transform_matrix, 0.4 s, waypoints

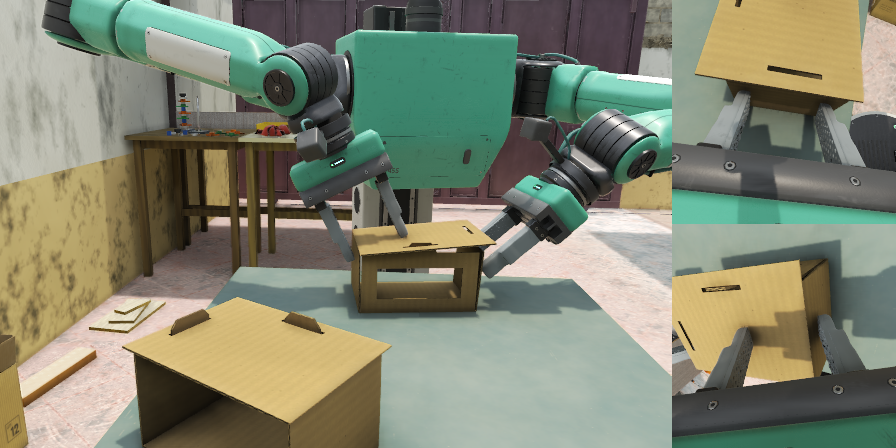R 524 -219 79, 7 43 -90, -12 -89 -43, 60. L 539 -81 52, -10 -74 -67, -99 13 0, 60. Camera 1132 -382 254, -95 18 -24, 19 98 1
right matrix: 0.990 -0.119 0.070 0.524 -0.137 -0.894 0.427 -0.219 0.012 -0.432 -0.902 0.079; gripper: 0.060
left matrix: -0.088 -0.991 -0.097 0.539 -0.665 0.131 -0.735 -0.081 0.741 0.000 -0.671 0.052; gripper: 0.060

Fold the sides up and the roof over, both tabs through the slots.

right matrix: 0.990 -0.120 0.069 0.524 -0.138 -0.897 0.419 -0.219 0.011 -0.425 -0.905 0.075
left matrix: -0.088 -0.991 -0.097 0.538 -0.664 0.131 -0.736 -0.088 0.742 0.000 -0.670 0.052
